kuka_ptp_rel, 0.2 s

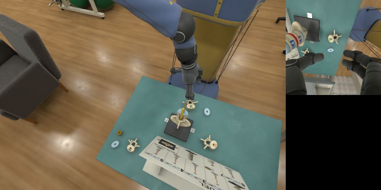R joints 105 11 -121 124 -43 -2 1, 501 129 193, -9 26 -96, -96 -27 1, 52, tips 0 -38 162, 15 37 164, -15 36 163. Torso joints 752. Base. Camera 927 215 871, -34 -36 -87, -57 81 -11

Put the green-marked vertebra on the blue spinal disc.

PTP_REL {A1 0.19, A2 -1.17, A3 -0.57, A4 -1.30, A5 -0.21, A6 2.43, A7 -7.83}
GRIP(52.3)
